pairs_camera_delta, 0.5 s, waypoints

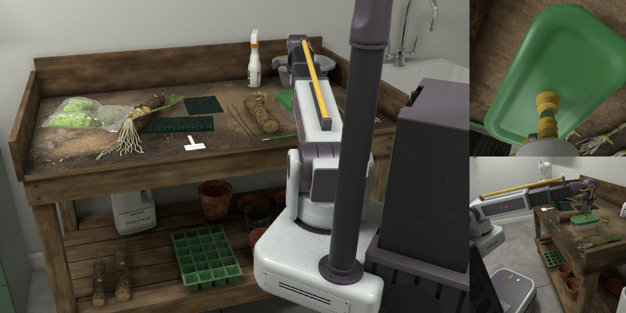R 212 -204 1690, 0 89 46, 49 -40 77, 40. Camera 1242, -1 -89 -46

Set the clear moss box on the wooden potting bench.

position x=-10 y=-30 z=-23
